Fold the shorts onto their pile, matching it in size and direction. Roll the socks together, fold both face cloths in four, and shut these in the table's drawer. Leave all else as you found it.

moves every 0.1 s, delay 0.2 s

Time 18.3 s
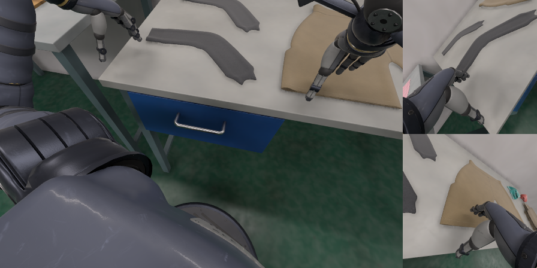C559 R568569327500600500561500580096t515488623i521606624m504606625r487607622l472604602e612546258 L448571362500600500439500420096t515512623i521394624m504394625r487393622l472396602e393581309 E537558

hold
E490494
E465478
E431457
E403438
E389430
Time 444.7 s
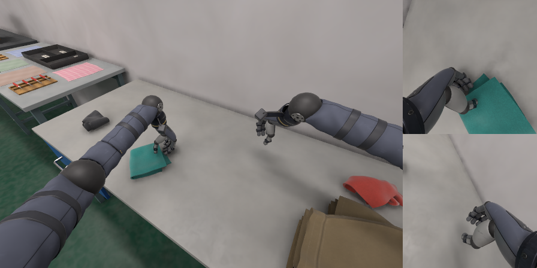C542 R559610368500600500486500599032t515524624i521570625m504570625r487571622l472573609e621566288 L458641378454586480421450464029t515475624i521431625m504431625r488431621l473428609e432589309 E500542

hold
L499499499499500500500
L497499499499500499500
L495498499
L495499498
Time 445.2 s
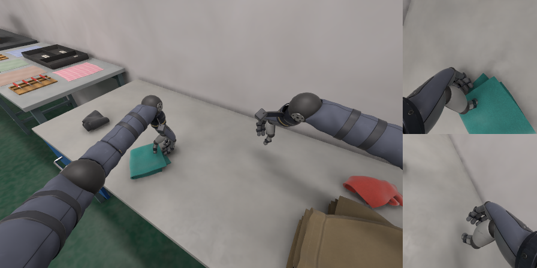C542 R558610368500600500486500599032t515524624i521570625m504570625r487571622l472573609e621566288 L458640378454586479421450465029t515475624i521431625m504431625r488431621l473428609e432589309 E500542

L497499498
hold
hold
hold
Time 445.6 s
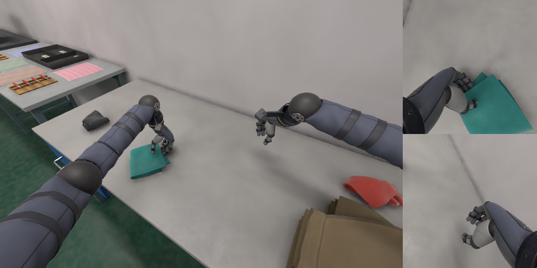C542 R559610368500600500486500599032t515524624i521570625m504570625r487571622l472573609e621566288 L456640377455587479421450465029t515475624i521431625m504431625r488431621l473428609e430590309 E500542

Lt500496500i500505500m500505500r500505500l500505500
L499499499
L498499499t500496500i500505500m500505500r500505500l500505500
L498499499t500497500i500505500m500505500r500505500l500505500
L498498499t500497500i500505500m500505500r500505500l500505500
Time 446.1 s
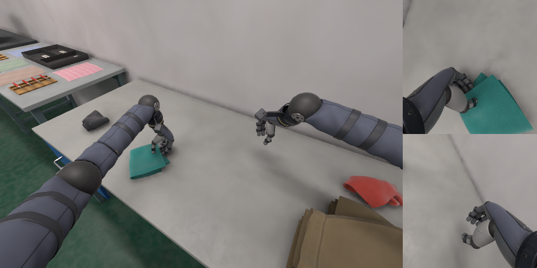C542 R558610368500600500486500599032t515524624i521570625m504570625r487571622l472573609e621566288 L456640377455587479421450465021t515472624i521435625m504436625r488435621l473432609e430590309 E500542

L498498499t500497500i500505500m500506500r500505500l500505500
L498498499t500496500i500505500m500506500r500505500l500505500
L498499499i500505500m500506500r500505500l500505500
Lt500496500i500506500m500506500r500505500l500505500
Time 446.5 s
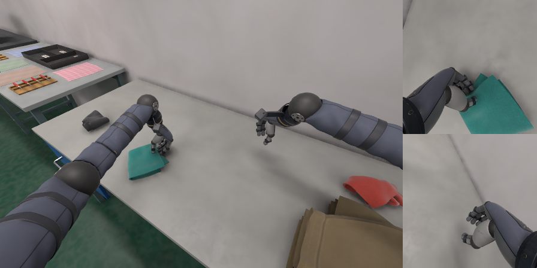C542 R558610368500600500486500599032t515524624i521570625m504570625r487571622l472573609e621566288 L455639377455587479421450465012t515469624i521441626m504442626r488441622l473439609e429590308 E500542

Lt500495500i500506499m500506499r500505500l500505500
Li500507499m501507499r500505500l500505500
Lt500493500i500506499m501507499r500505500l500505500
Lt500497499i500506499r500505500l500505500
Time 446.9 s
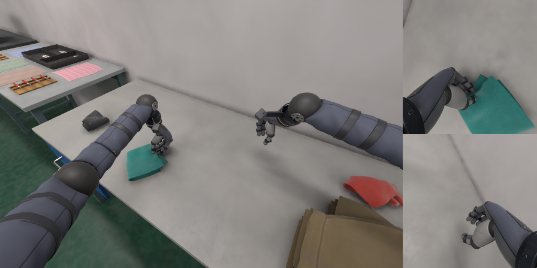C542 R559610368500600500486500599032t515524624i521570625m504570625r487571622l472573609e621566288 L455639377455587479421450465005t515467625i521446626m503447626r488446622l472444609e428590308 E500542

Lt500492498i500504499m500504498
Lt500486496i499507498m500506497
Lt501482495i499507497
hold
Lm501506497
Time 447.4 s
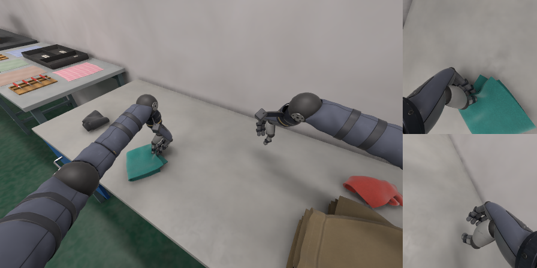C542 R558610368500600500486500599032t515524624i521570625m504570625r487571622l472573609e621566288 L455639377455587479421450465003t515468626i521449626m504450627r487453622l472451609e429590308 E500542

hold
hold
L501496501501500499500t501482495i499509497
L504493502502500498500t501478493i499511496m501508496
L507490503503501495500t502477492
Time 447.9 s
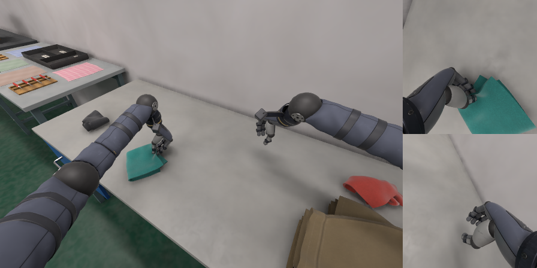C542 R558610368500600500486500599032t515524624i521570625m504570625r487571622l472573609e621566288 L455639377455587479421450465002t515466625i521449626m504450627r487453622l472451609e429590308 E500542

L509489504504501493500i499512496
L510490504504502491500m501509496
L511491504504503490500
L512493505504503489500
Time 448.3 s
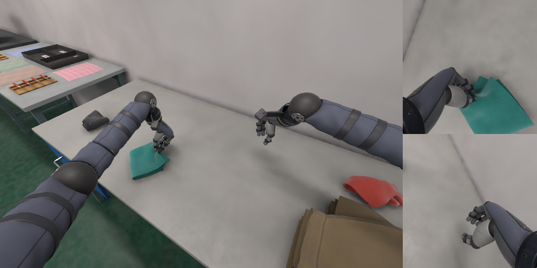C542 R558610368500600500486500599032t515524624i521570625m504570625r487571622l472573609e621566288 L458635378461590484417457463001t516465626i521449626m504450627r487453622l472451609e427590308 E500542

L513495506504503489500
L511497504503502492500t501477492
L507498503502502495500
L504499502501501497500
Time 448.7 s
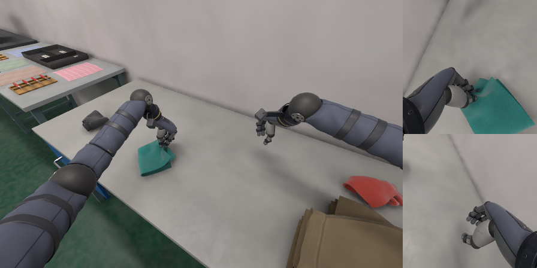C542 R559610368500600500486500599032t515524624i521570625m504570625r487571622l472573609e621566288 L463632380473596490411472465000t516465626i521450626m505450627r487453622l472451609e427592307 E500542

hold
hold
hold
hold
